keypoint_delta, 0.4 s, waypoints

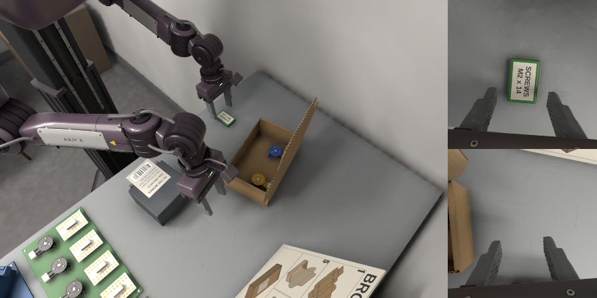R -33 633 265, 22 95 -21, -52 -7 -85, 50. L -21 711 606, 15 98 -14, -68 0 -73, 60. Base. Camera 749, -1 84 54, 100 2 0

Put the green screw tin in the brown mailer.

R499500501 L503522499503500497501500499 B501500500
